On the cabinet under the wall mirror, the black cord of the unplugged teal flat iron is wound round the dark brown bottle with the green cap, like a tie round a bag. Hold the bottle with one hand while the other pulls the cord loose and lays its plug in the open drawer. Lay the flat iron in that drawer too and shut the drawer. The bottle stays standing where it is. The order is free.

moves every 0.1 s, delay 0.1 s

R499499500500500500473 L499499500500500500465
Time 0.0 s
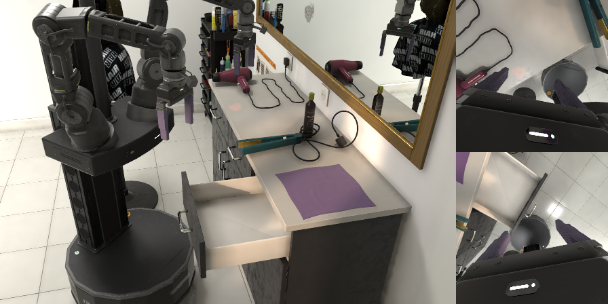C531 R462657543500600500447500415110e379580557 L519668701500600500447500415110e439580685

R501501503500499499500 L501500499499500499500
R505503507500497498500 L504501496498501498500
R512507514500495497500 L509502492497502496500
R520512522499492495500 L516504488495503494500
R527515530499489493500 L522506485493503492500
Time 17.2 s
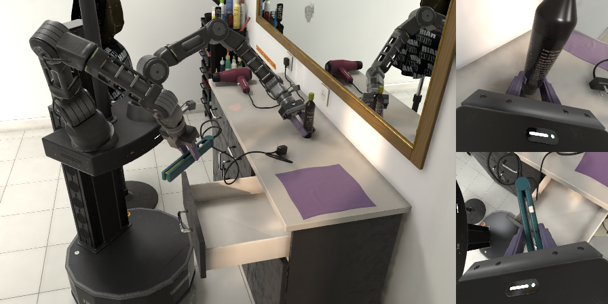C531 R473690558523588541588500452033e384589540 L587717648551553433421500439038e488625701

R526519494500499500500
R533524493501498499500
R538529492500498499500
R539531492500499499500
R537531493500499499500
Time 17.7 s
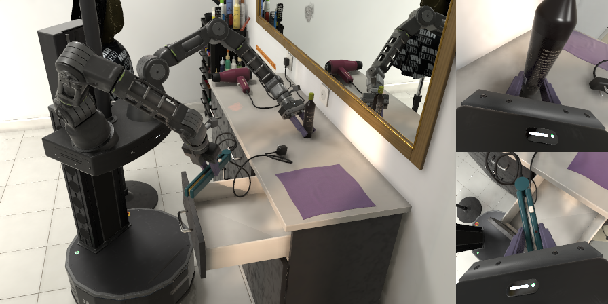C531 R492705554521588542589501455033e404603531 L587717648551553433421500439038e488625701

R531533493
R524535495
R516537497500500499500
R510539499
R507540499
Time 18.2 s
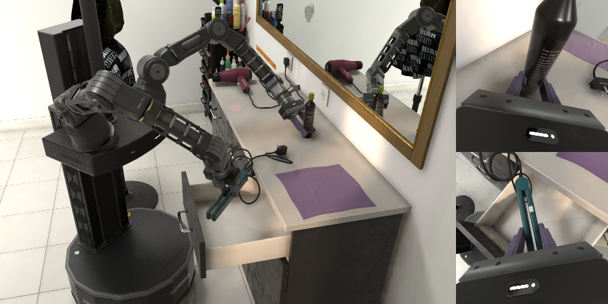C531 R504726551520588543590501456033e419621528 L587717648551553433421500439038e488625701

R506540499499501499500
R506537499499502499500
R507533498499504500500
R508529498499504500500
R508526499499504499500
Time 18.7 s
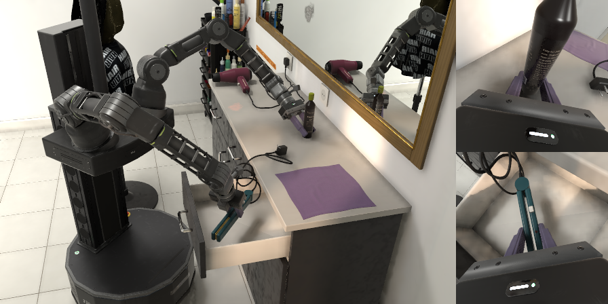C531 R509747551522588542588501453033e426635527 L587717648551553433421500439038e488625701

R506522500499504499500
R504519500499504500500
R503515499500503500500
R502512500500502500500
R501507500
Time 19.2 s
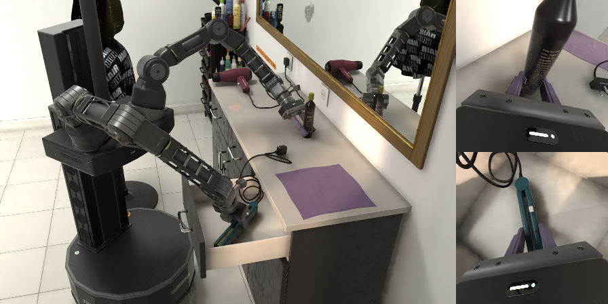C531 R512758551525588540585500448033e429644528 L587717648551553433421500439038e488625701

R500504500499501500500
hold
hold
hold
R499499500500500500533
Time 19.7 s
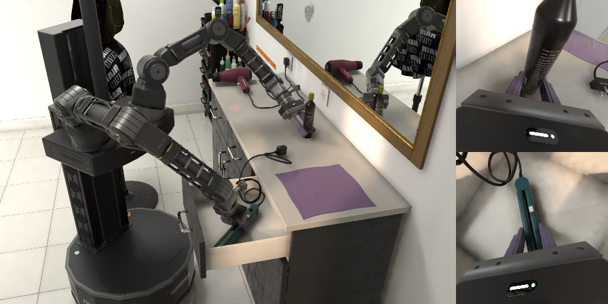C531 R512759551525588540585500447033e430644528 L587717648551553433421500439038e488625701

hold
hold
hold
hold
hold
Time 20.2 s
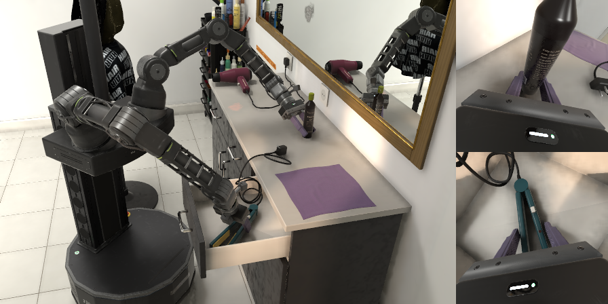C531 R512759551525588540585500447066e430644528 L587717648551553433421500439038e488625701

R498497500
R498492500
R497484499
R496476500
R495466500500501500519
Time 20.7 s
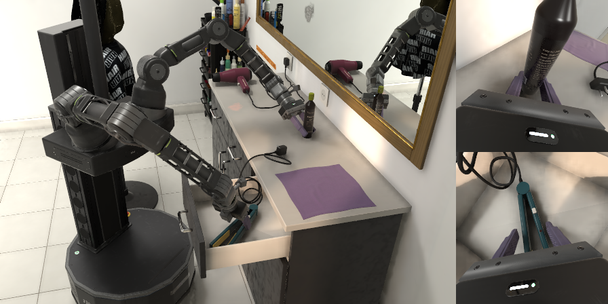C531 R511752551525588539585500447066e428639528 L587717648551553433421500439038e488625701

R494459500500502500500
R494455501500503500500
R494452504500505501500
R494450506500508501500
R494449507500510501500
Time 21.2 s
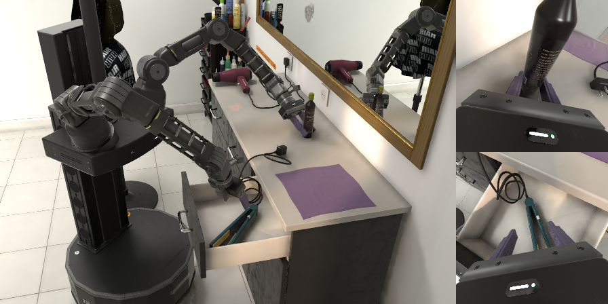C531 R508727553528589536579499439083e420617530 L587717648551553433421500439038e488625701

R495449508500511501500
R497450510500511501500
R501455515500511501500
R508463521500511501500
R516472527500512501500
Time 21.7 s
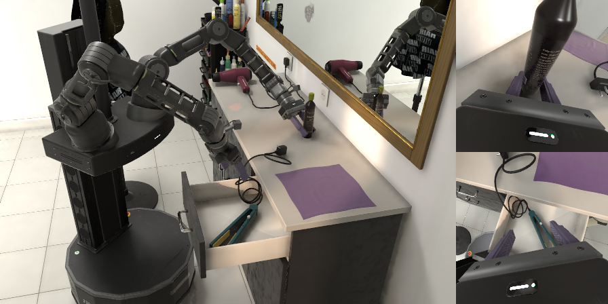C531 R509702560535589529564500423085e412599541 L587717648551553433421500439038e488625701

R522480533500512502500
R526484538499512501500
R529485540499513501500e521496539
R529486540499513501500
R529486539499512500500
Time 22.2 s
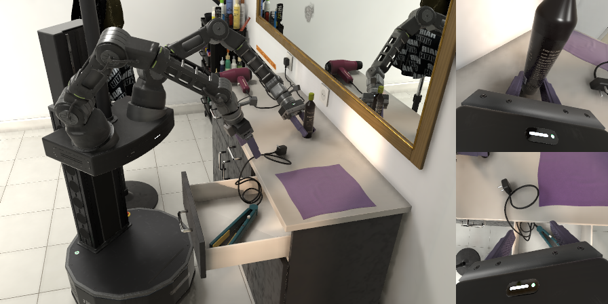C531 R524693581538591519543501410085e421596560 L587717648551553433421500439038e488625701

R529486539499513500500
R528486539500513500500
R527490538500512500500
R525496534499510500500
R522504529499507500500
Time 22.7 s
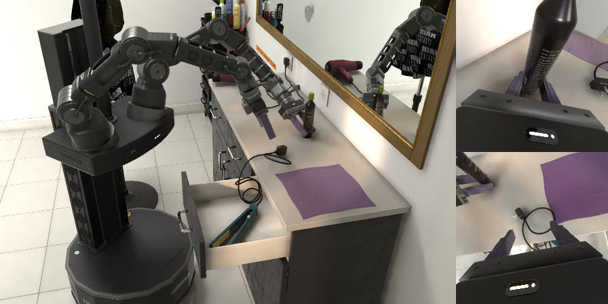C531 R541687602539591509522500402085e433604581 L587717648551553433421500439038e488625701

R518513522500505499500
R514518515
R510518511
R506514507
R502507503
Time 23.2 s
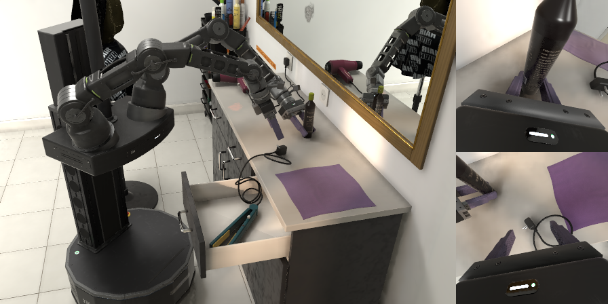C531 R548696611540591507517500401085e440615588 L587717648551553433421500439038e488625701

R500502500500500500500
hold
hold
hold
R499501500500498500486
R500503501500495500500
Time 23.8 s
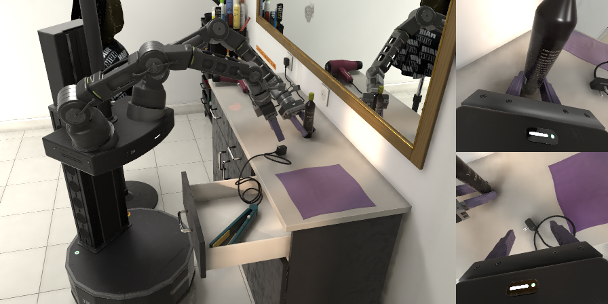C531 R549697611540591507518500402085e441616588 L587717648551553433421500439038e488625701

R501506503500491499500
R502509504500488499500
R502513505500485500500
R502514506500483500500
R502515505500482500500
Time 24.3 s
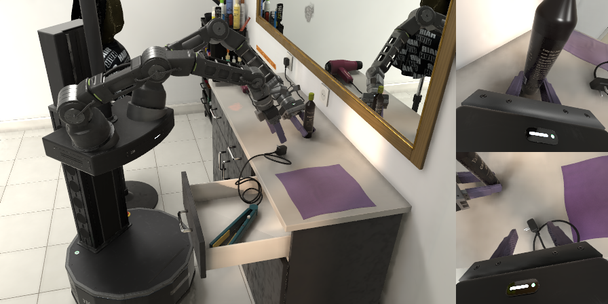C531 R550703613537591515539500408071e444622584 L587717648551553433421500439038e488625701

R502516505501483500500
R502518505501487500500
R502520504500491499500
R503521503500495499500
R502519503
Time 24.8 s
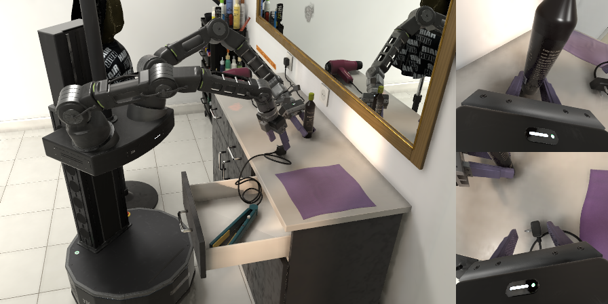C531 R552713616532591524561500421071e449636583 L587717648551553433421500439038e488625701

R501515502
R500509501
R499504500
hold
hold
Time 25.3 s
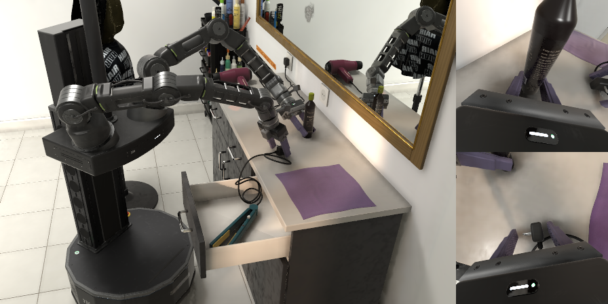C531 R553720617532591525561500421071e449640584 L587717648551553433421500439038e488625701

R498499499500500500460
R498499499500500500460
R499499500500500500460
hold
R498499500500500500460
R498499500500500500460
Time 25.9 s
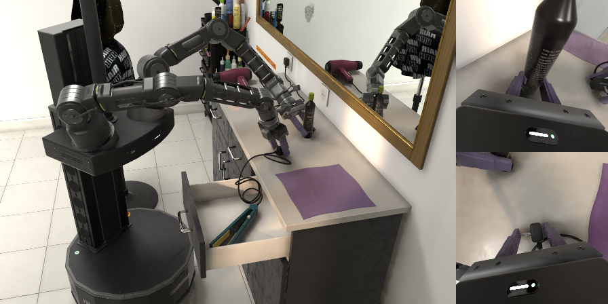C531 R553720617532591525561500421048e450641584 L587717648551553433421500439038e488625701

R498499499500500500460
R498499500500500500490
R498498500500500500490
R495495499500500500490
R493491498
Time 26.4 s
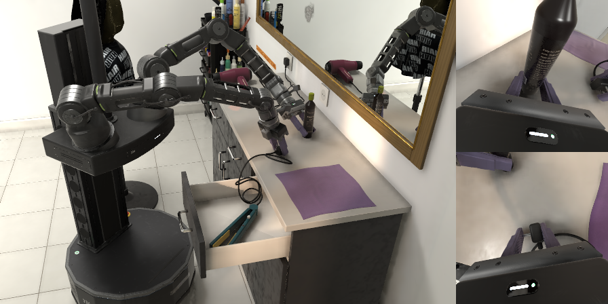C531 R553719617532592525561500421042e449639584 L587717648551553433421500439038e488625701

R489485497
R485481496
R485480496
R487484497
R492490499
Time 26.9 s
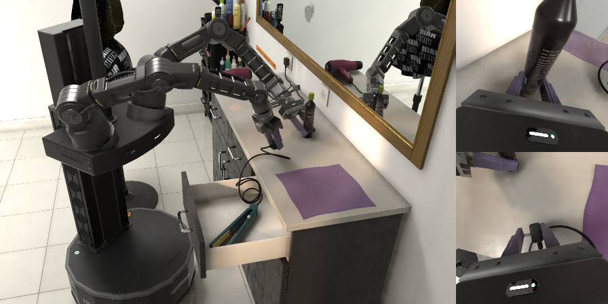C531 R547710615532591525561500421042e445624579 L587717648551553433421500439038e488625701

R496495500
hold
hold
hold
R494499495500501499500
R489499489500502499500
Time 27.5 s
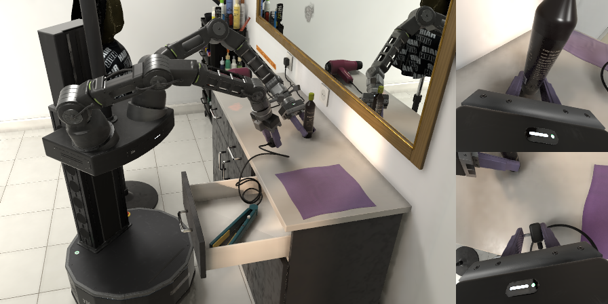C531 R546710615532591525561500421042e444622578 L587717648551553433421500439038e488625701

R482498481501505498500
R475498474502507498500
R468498467502509498500
R464499462501510497500
R462499461501510497500
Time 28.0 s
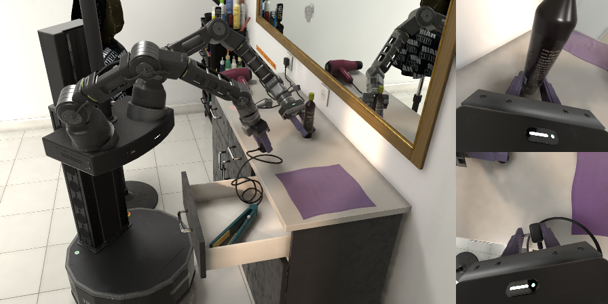C531 R533709601539589522550499413042e432605568 L587717648551553433420500439038e488625701

R462499461502510498500
R464501461502510498500
R467504460501510499500
R472509459500510500500
R478514458500511501500
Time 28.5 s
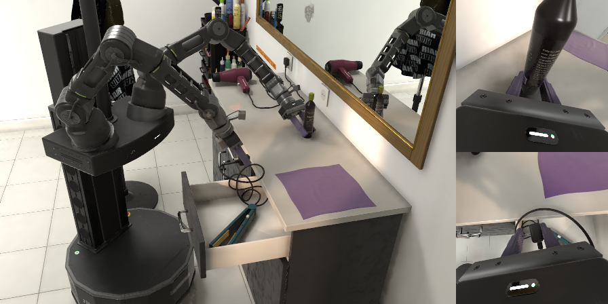C531 R514710579547587516532500405042e418595558 L587717648551553433420500439038e488625701

R484521457500511502500
R490526458499510503500
R496531463499508503500
R502533469499506502500
R509535475499504501500
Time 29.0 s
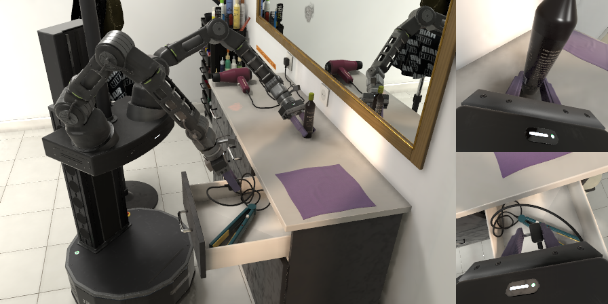C531 R508725557545589507514500401042e423602552 L587717648551553433421500439038e488625701

R514536482
R517534487
R520530489
R523525492
R524521494
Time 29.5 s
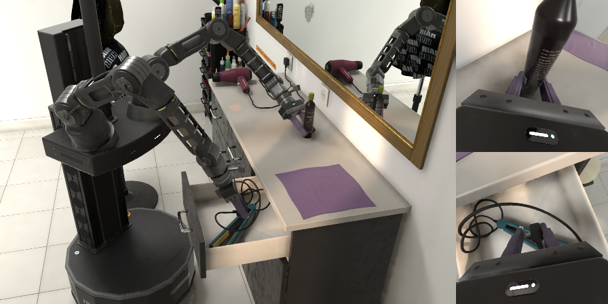C531 R518744548545589505512500401042e434620547 L587717648551553433421500439038e488625701

R522518494
R518516494
R513515493
R509515493
R506512494
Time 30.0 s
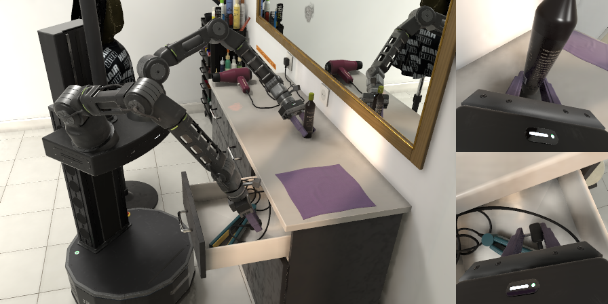C531 R528755544545589505512500401042e439634546 L587717648551553433421500439038e488625701

R504509495
R502505497
R501503498
hold
hold
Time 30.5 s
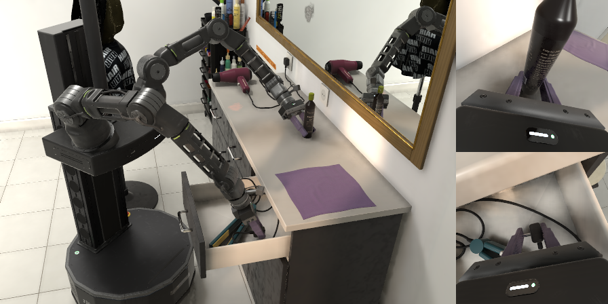C531 R531759543545589505512500401042e440638545 L587717648551553433421500439038e488625701

hold
R499499499500500500518 L499498500500500500531
hold
R499499500
hold
hold
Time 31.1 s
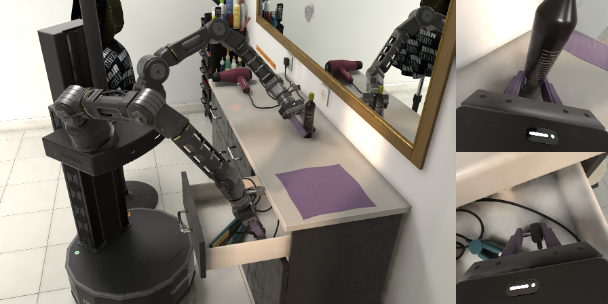C531 R531759542545589505512500401053e440638545 L587717648551553433421500439051e488625701

hold
hold
hold
R498497500 L498498501
R496493499 L495496504
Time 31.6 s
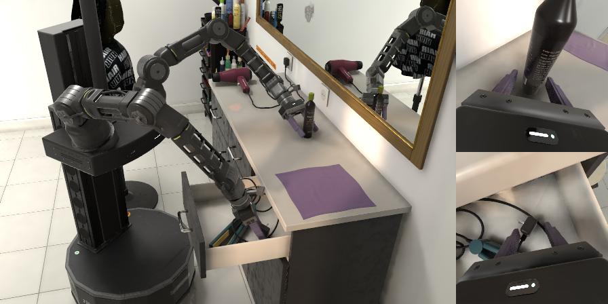C531 R530759542545589505512500401060e440638545 L587717648551553433421500439069e488625701

R492486499 L491493510
R488479499 L486490516
R485472498 L482486521
R483467498 L479482525
R481465498 L477477527
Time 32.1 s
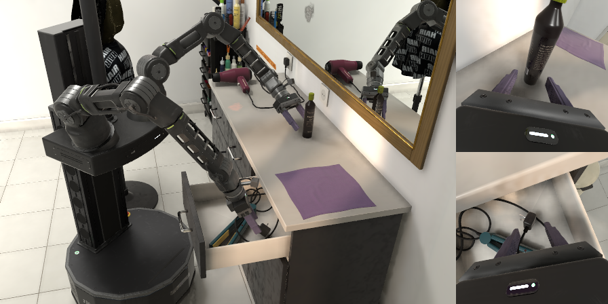C531 R524746542545589505512499401060e435624543 L579711658552553433421500439069e481617705

R479464499 L477472527
R476463499 L477468527
R473462500 L477465527
R469462501 L479467524
R466462502 L483472520
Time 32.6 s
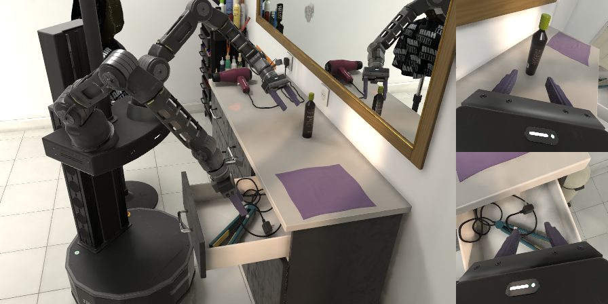C531 R510725542546589505512499401060e420604543 L567694673552553433421500439069e469603705

R466464502 L488479514
R470468502 L493488508
R476475501 L497494504
R484483501
R491491501
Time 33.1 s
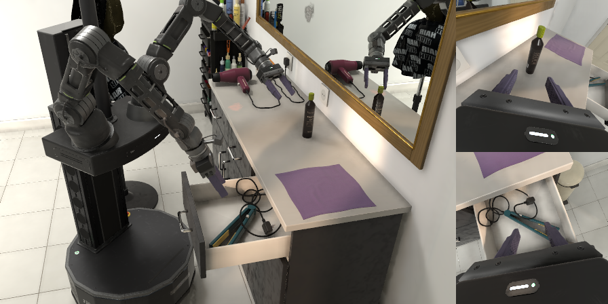C531 R496710543545589505512499401060e404591546 L564688678551553433421500439069e465599704

R496497500
hold
hold
hold
R494500497500500499460
R487501494500499499460
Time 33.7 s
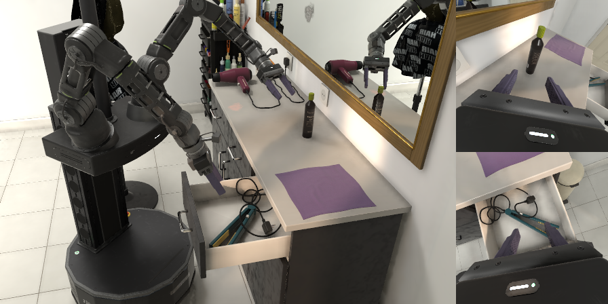C531 R495709543545589505512500401060e402591545 L564688678551553433421500439069e465599704

R476503490501498498460
R467504486501497498500
R459506482501497497500
R455508480501496497460
R456509480501496497460
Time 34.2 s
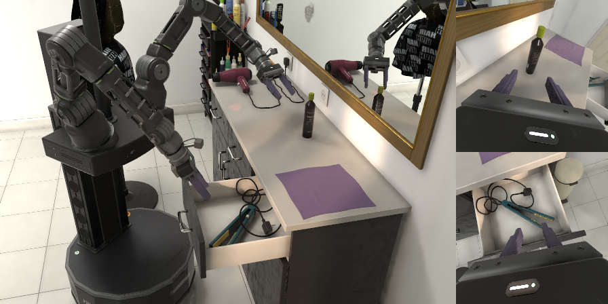C531 R478712535549587508517500401038e385591536 L564688677551553432420500439069e465599704

R459511482501497497467
R467518485501497498500
R475526489500498499500
R485534494500499499500
R493537497
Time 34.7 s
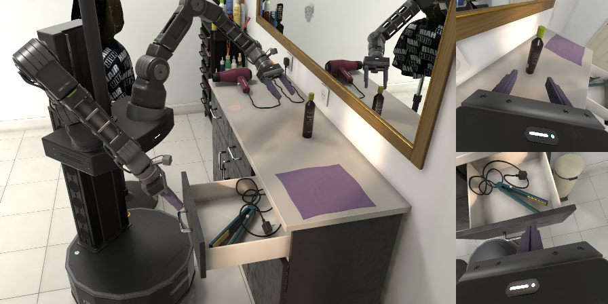C531 R461722528552585511522500402000e374600524 L564688677551553432420500439069e465600704

R500534499
R505527501
R511517503
R516508504
R520503505
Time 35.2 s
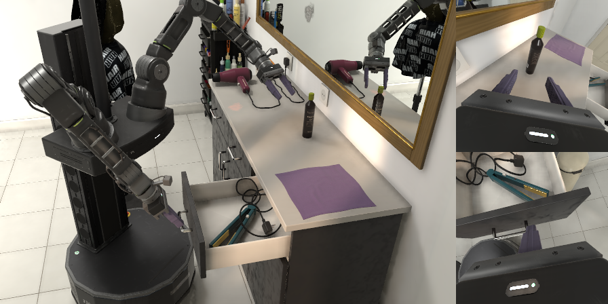C531 R464738528552585512522500403000e383610517 L564688677551553433421500439069e465599704

R524500506
R528499507
R533499508
R539498509
R542498510 L499499500
